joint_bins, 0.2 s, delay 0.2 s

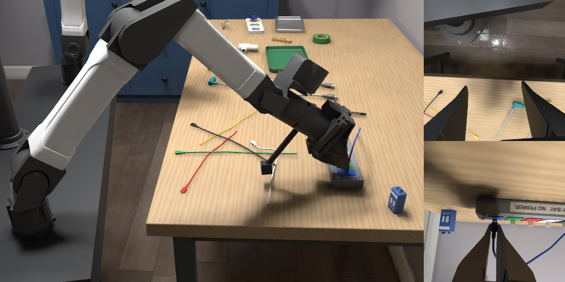R joints 16 44 93 -10 110 16, 633 -187 841, 82 -12 -55, 17 98 4, 9. L joints 4 5 97 84 90 1, 285 286 992, -11 1 -99, 5 100 1, 75. Camera 283 -933 1369, 10 85 -51, 99 -13 -2

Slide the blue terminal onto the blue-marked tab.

128 129 128 128 127 128 13 128 128 128 128 128 128 255
